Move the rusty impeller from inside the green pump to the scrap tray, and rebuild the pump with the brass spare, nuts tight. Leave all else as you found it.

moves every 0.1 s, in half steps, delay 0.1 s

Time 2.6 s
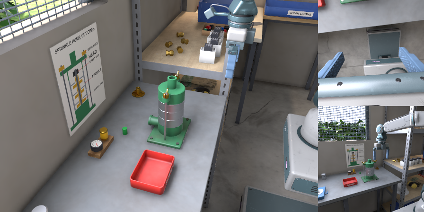C534 R557589434500600500535500594110e644524437

hold
B505500500
B518500500
B533500500
B540500500
B536500500
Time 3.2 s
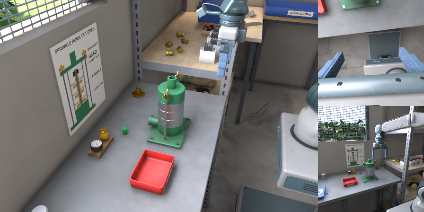C534 R547589438500600500535500594110e634524441

B521500500
hold
hold
hold
hold
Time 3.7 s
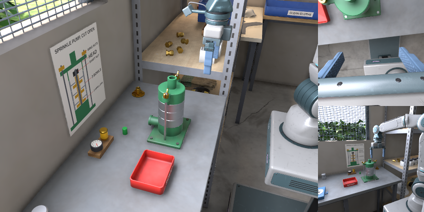C534 R542589440500600500535500594110e629524443

hold
hold
R485504509500514500493
R468506520500532500464
R454510528500550500500
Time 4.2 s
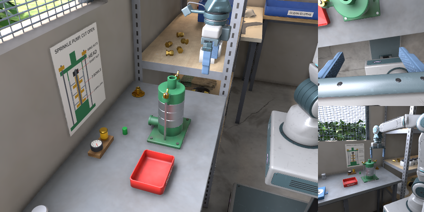C534 R539589441500600500545500590080e627524443

R450510533498562501464
R447510535498570501500
R443512538500574500495
R437514539500580500500
R435514540500582500500
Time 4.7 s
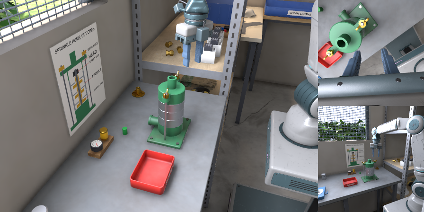C534 R525592450500600500588500547040e612527442

R443512538500570500500
R457510529501550502500
R476504515501526502500
R492500505
hold
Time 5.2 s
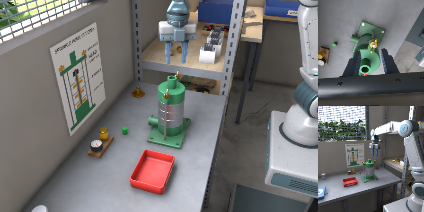C534 R516594456500600500599500511040e602530442

hold
R504516500
R506534499
R509550499
R509554499
R506550499
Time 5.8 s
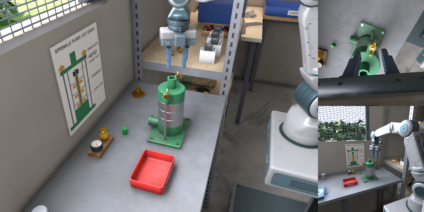C534 R517601456500600500599500511040e603530442

R502540499
R500524500
hold
hold
R500498500500500500460
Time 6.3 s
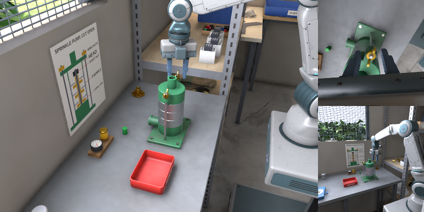C534 R518608456500600500599500511040e602530442

hold
R500500500
hold
hold
hold
R500500500500456500500
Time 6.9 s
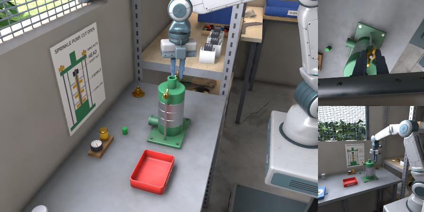C534 R518608456500600500599500511016e602530442

R500500500500410500500
R500500500500384500500
R501500502500390500524
R501500502500428500500
R500500500500470500500
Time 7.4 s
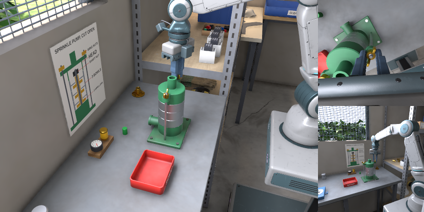C534 R518608456500600500562500579040e603530444

hold
R502498499
R510490501
R521482503
R539484506500506500500
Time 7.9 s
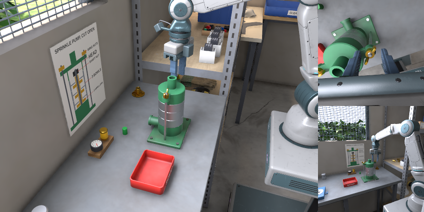C534 R520606456500600500560500580040e605529444

R547492511500510500500
R539496525500512500500
R520498537502514499500
R494500546502514499500
R471500544500514500500
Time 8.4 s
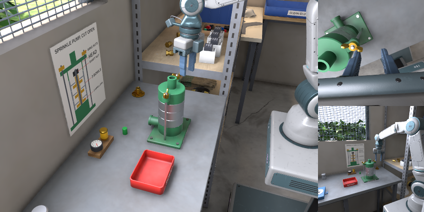C534 R526605462500600500567500574040e610528445

R456500525500514500500
R454500502500514500500
R465500474500514500500
R482500459501512502500
R504500450501512502500
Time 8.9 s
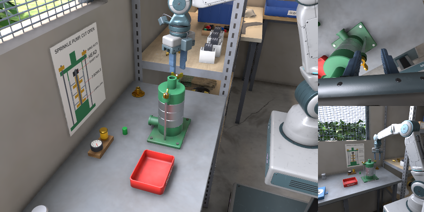C534 R518605462500600500575500566039e602530445

R528500450500512500500
R543500464500512500500
R547498485500512500500
R539498513498514501500
R527498533499514498500
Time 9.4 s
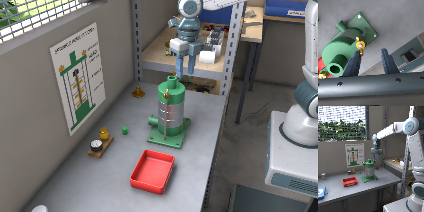C534 R526605455500600500582500557040e611527444

R506498548499514498500
R482500551500514500500
R464500537500514500500
R458500516502514499500
R463500485500512500500
